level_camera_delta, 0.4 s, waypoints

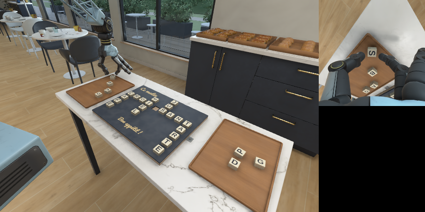R -308 428 980, 1 100 1, 100 -1 -3, 38, tips 0 -32 176, 30 123 159, 0 30 178, -30 122 160. Camera 485, 1 58 81, 100 -1 0

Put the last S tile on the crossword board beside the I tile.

R502521499500500500496t500503500i500502498m500497500r500504497
